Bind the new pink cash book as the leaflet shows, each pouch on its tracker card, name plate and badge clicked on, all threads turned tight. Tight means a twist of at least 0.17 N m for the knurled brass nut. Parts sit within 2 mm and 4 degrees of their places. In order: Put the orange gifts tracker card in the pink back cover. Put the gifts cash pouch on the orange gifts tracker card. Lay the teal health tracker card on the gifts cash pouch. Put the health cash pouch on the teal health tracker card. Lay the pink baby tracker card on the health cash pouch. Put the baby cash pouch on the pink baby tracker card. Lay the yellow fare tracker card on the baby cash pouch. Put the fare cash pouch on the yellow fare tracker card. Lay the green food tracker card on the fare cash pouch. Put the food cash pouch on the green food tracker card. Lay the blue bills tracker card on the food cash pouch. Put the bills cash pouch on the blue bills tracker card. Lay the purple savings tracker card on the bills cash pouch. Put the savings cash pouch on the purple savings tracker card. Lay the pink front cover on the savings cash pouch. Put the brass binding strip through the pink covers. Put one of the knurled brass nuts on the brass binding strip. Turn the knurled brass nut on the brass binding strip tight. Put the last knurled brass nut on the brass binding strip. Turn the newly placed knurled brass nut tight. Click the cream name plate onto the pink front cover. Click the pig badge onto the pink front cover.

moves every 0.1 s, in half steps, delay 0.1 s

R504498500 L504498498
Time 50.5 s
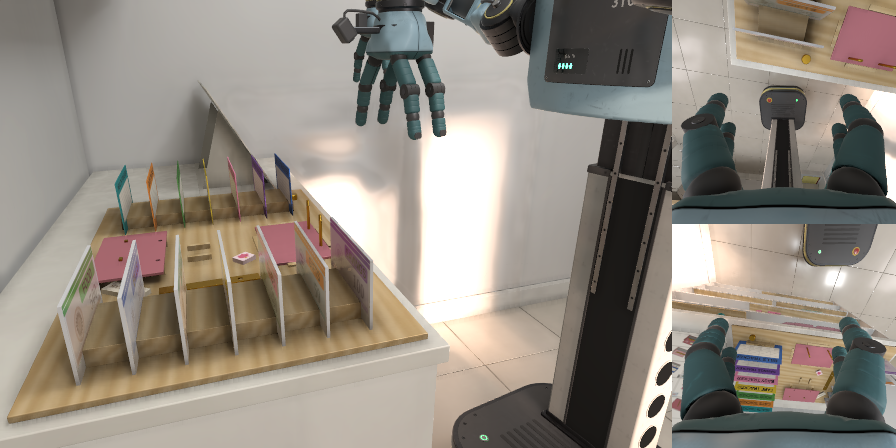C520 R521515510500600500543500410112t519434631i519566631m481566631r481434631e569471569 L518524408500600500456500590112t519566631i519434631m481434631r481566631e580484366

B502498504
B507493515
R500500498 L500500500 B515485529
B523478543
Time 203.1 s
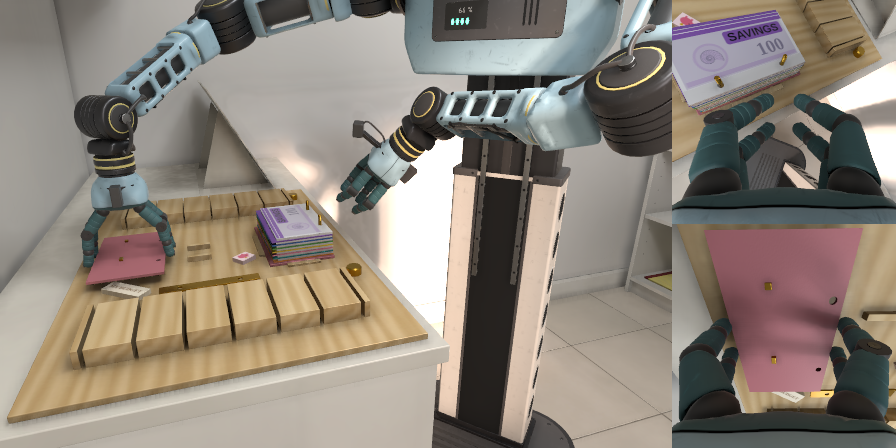C520 R410579433500600500596500528109t519438631i519563631m481562631r481437631e448488489 L504566459438572533521475594019t519518631i519482631m481482631r481518631e579516377

Rt500520504i500468503m500471505r500532503
Rt500527503i500459501m500460503r500540501
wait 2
R503492499
R503480499
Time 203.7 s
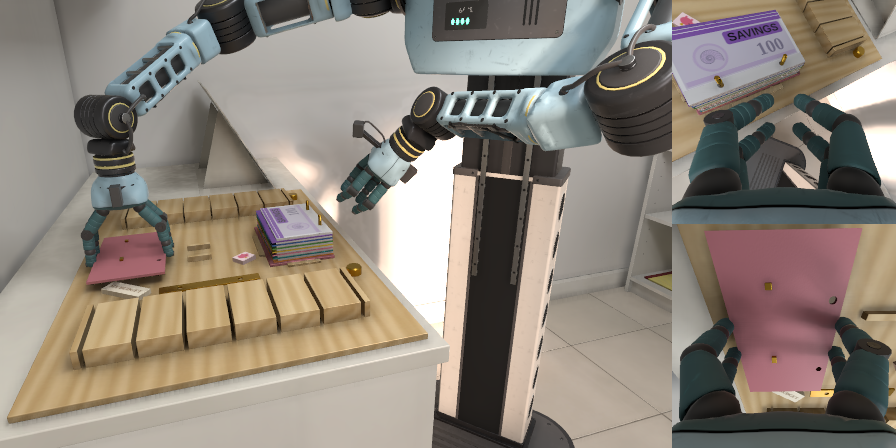C520 R410579433500600500596500528103t519441631i519560631m481561632r481441631e448488489 L505566459438572533521475594019t519518631i519482631m481482631r481518631e579516377

R512462502e497478514
R527444508
R559442518
R597454531
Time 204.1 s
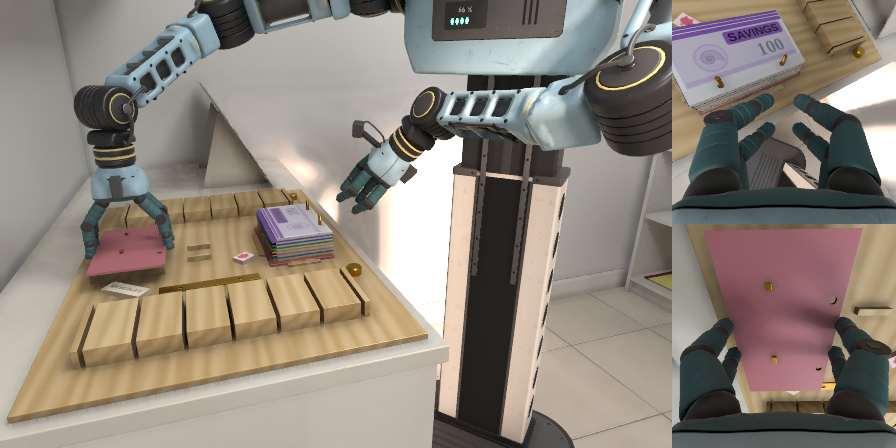C520 R411575433500600500596500528103t519441631i519560631m481561632r481441631e448485491 L504566459438572533521475594019t519518631i519482631m481482631r481518631e579516377

R629470538
R646480545
R652484545
R654484546
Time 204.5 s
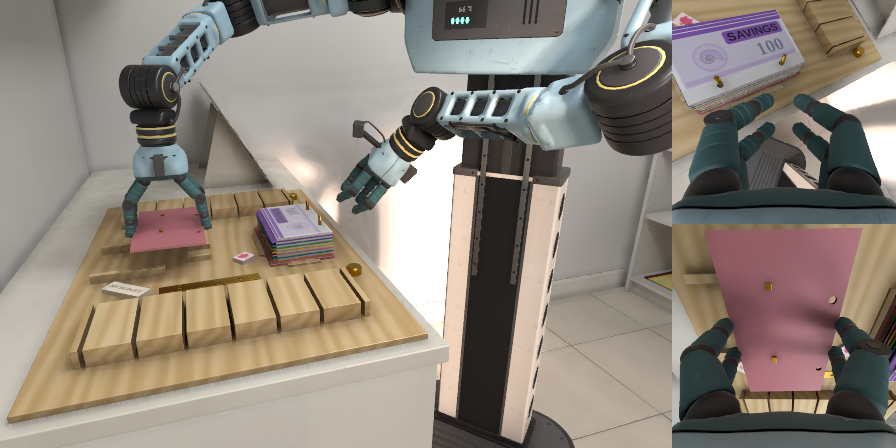C520 R429569439499600500596501528103t519441631i519560631m481561632r481441631e450480505 L505566459438572533521475594019t519518631i519482631m481482631r481518631e579516377

R654484546501500498500
R654484546
R646484543
R633486538
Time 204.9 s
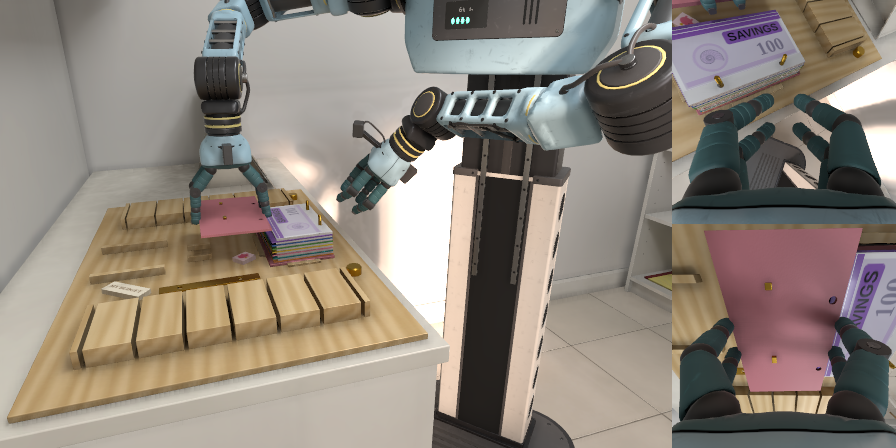C520 R454566446499600500596501528103t519441631i519560631m481561632r481441631e454477515 L505566459438572533521475594019t519518631i519482631m481482631r481518631e579515377

R608488531
R577492523
R548494514
hold
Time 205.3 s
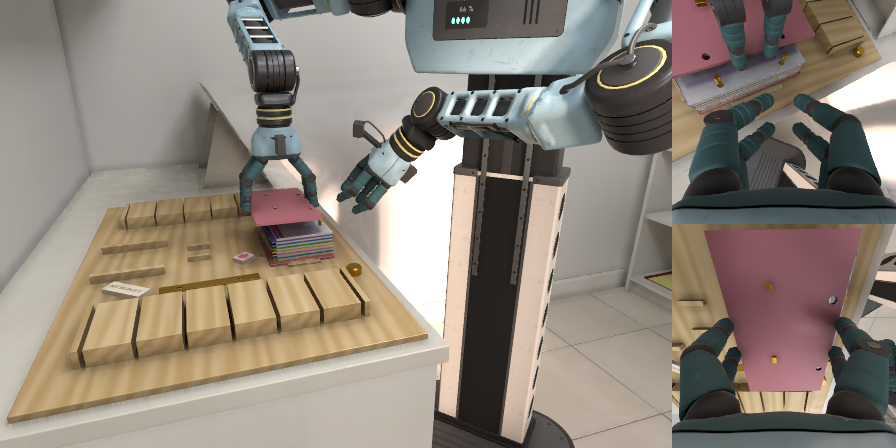C520 R472564451499600500596501528103t519441631i519560631m481561632r481441631e456476518 L505566459438571533521475594019t519518631i519482631m481482631r481518631e579515377

hold
hold
hold
hold
R504500500
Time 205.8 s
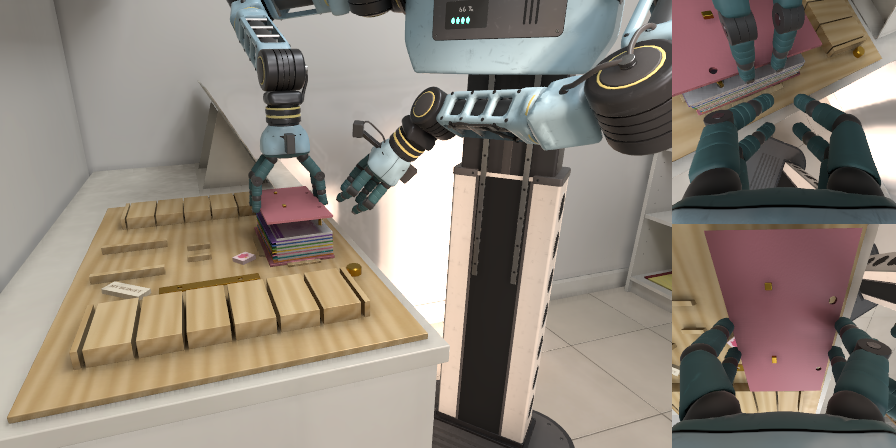C520 R475564452500600500596500528103t519441631i519560631m481561632r481441631e456476518 L504566459438572533521475594019t519518631i519482631m481482631r481518631e579515377

R504504500501500498500
R504508501
R504512501499502497500
R504512501
R502512501
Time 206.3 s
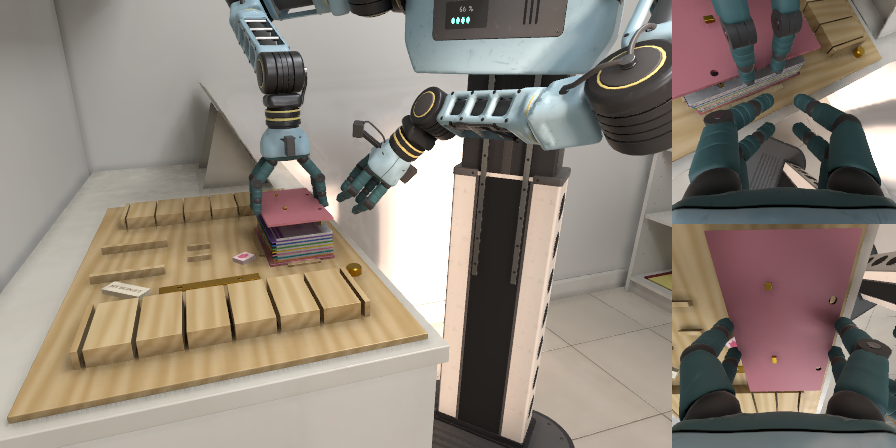C520 R475565452501600500596499528103t519441631i519560631m481561632r481441631e456477518 L505566459438572533521475594019t519518631i519482631m481482631r481518631e579515377

R502512501
R503512499
R503512499
R502510501
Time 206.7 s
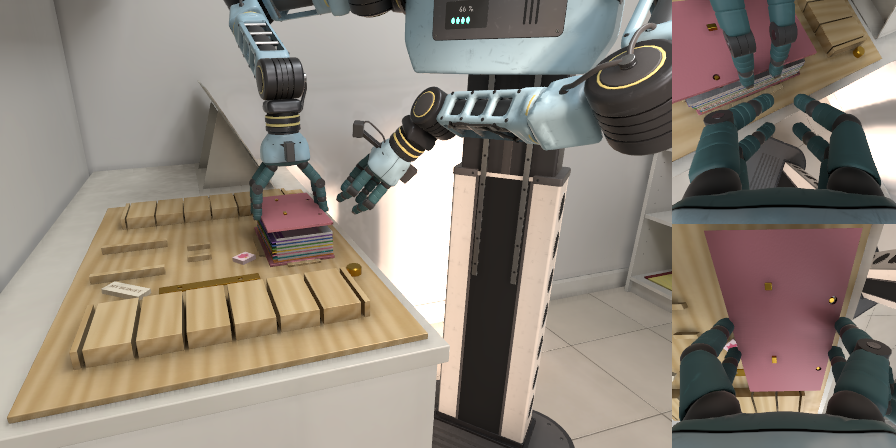C520 R475568452501600500596499528103t519441631i519560631m481561632r481441631e455477517 L505566459438572533521475594019t519518631i519482631m481482631r481518631e579515377

R502510501
R504510501
R504512501
R504512501
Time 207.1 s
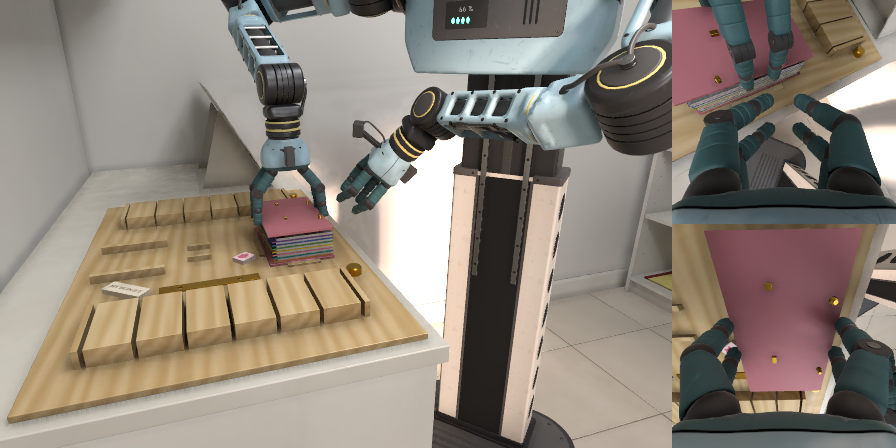C520 R475570452501600500596499528103t519441631i519560631m481561632r481441631e455478516 L505566459438572533521475594019t519518631i519482631m481482631r481518631e579515377

R502512501
R502510501
R502498501
hold
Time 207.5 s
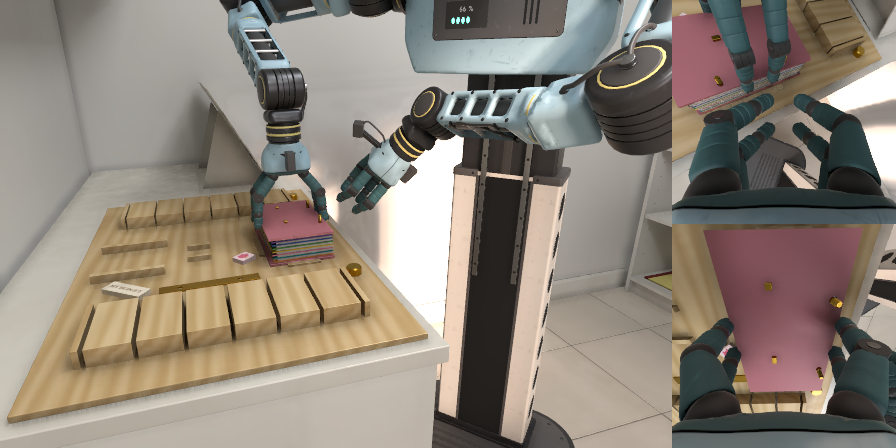C520 R475572452501600499596499528104t519441631i519560631m481561632r481441631e455479516 L505566459438571533521475594019t519518631i519482631m481482631r481518631e579515377

hold
hold
hold
hold
Rt500522503i500463502m500465503r500534502 L508500495504494495500
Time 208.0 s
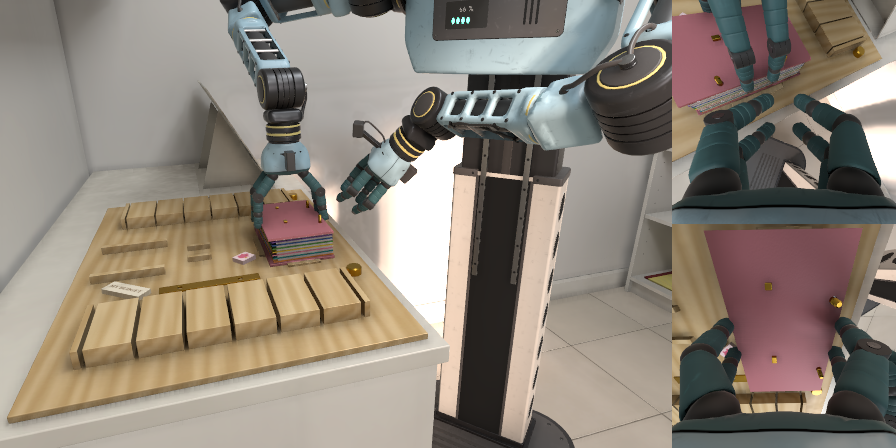C520 R475571452501600500596499528103t519441631i519560631m481561632r481441631e455479516 L505566459438571533521475594019t519518631i519482631m481482631r481518631e579515377

Rt500510502i500483503m500485503r500515503 L516500487511486489500
R504486501t500499500i500501500m500501500r500499500 L529502475520476480500
R503472499t500497500i500503500m500503500r500497500 L540506464530466473500
R498448493t500496500i500504500m500504499r500496500 L551512457534458466500
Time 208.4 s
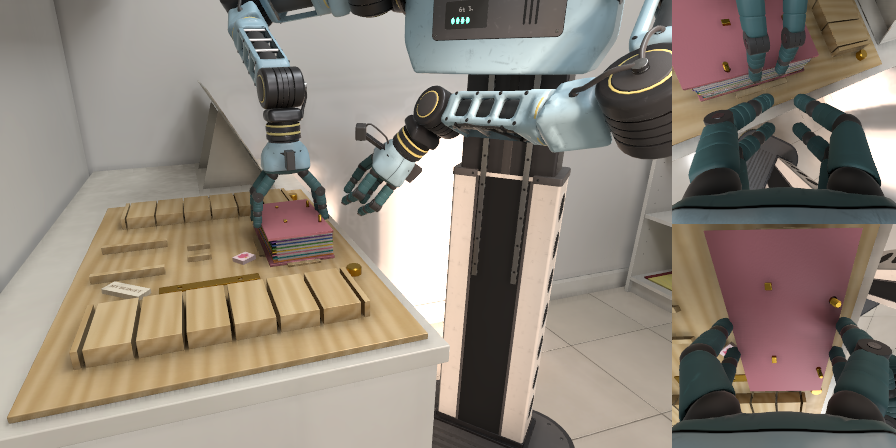C520 R475571452501600500596499528107t519439631i519562631m481562631r481439631e455479516 L507566457441574533511467594019t519518631i519482631m481482631r481518631e581516376

R489434479t500487496i500512496m500513495r500487496 L560520454536454460500
R466444444502498501500t500487495i500512495r500487495 L571530454535454458500
R439468406m500509495 L583542457535454458500
R420488378500496500500i500504497r500495497 L600560457534454455500
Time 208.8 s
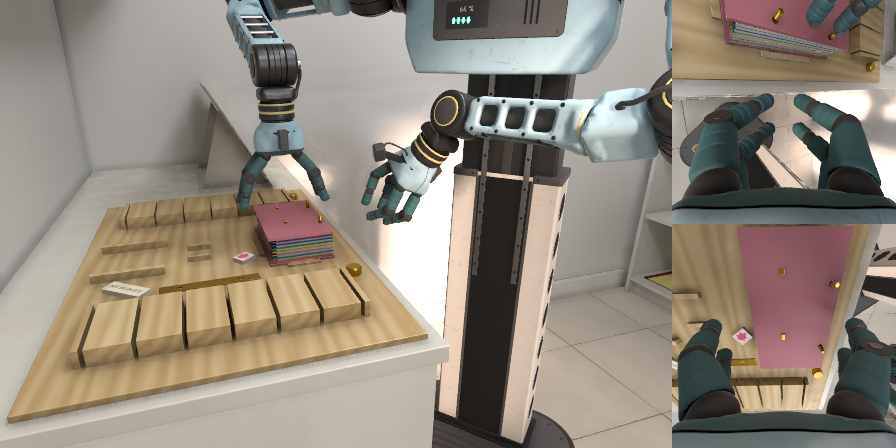C520 R472562447501600500596499528112t519427627i519573628m481573628r481428628e455477517 L518570449449579534478449583019t519518631i519482631m481482631r481518631e593519373

R415496369499496502500t500499499m500501499 L612574459530456454500
R423498376 L626588467529458453500e604506492
R432498393 L637596473524462454500
R451502421e488512429 L645600478522464455500
